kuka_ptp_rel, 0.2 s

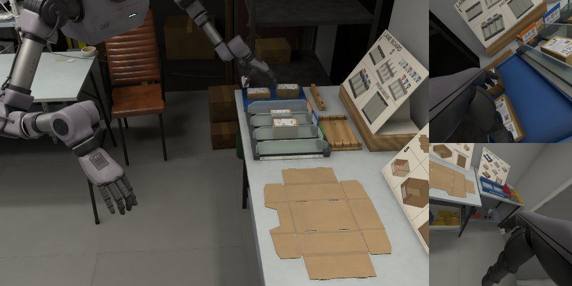R joints -2 40 120 31 -75 20, 467 -406 270, 0 0 -100, 100 0 0, 96, tips 15 -12 123, 26 105 124, 5 106 125, -16 106 122, -40 102 103. L joints -44 54 89 -2 -27 89, 253 624 77, 0 -1 -100, -75 -66 0, 96, tips 11 23 118, 28 -123 115, 5 -118 124, -17 -118 117, -41 -108 99. Torso joints 612. Base. Camera 1181 -862 1016, -51 62 -59, 78 62 -2

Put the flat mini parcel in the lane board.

R: PTP_REL {A1 -0.03, A2 -0.16, A3 0.05, A4 -0.11, A5 -0.06, A6 -0.03}
L: PTP_REL {A1 -0.90, A2 0.15, A3 -2.19, A4 -1.74, A5 2.64, A6 2.10}
